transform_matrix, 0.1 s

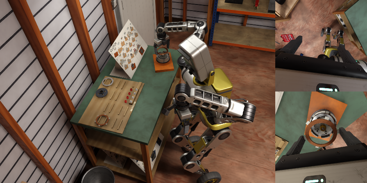R 90 -594 154, 0 1 -100, -94 -34 0, 107. L 283 287 466, 0 0 -100, 0 -100 0, 110. Base. Camera 573 967 1527, -10 -66 -75, -96 26 -10
right matrix: 0.337 -0.942 0.001 0.090 -0.942 -0.337 0.007 -0.594 -0.006 -0.003 -1.000 0.154; gripper: 0.107
left matrix: 1.000 0.000 0.000 0.283 0.000 -1.000 0.001 0.287 0.000 -0.001 -1.000 0.466; gripper: 0.110
base: 0.000 0.000 0.000

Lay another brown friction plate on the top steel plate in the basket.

right matrix: 0.342 -0.940 0.001 0.084 -0.940 -0.342 0.007 -0.600 -0.006 -0.003 -1.000 0.140; gripper: 0.106
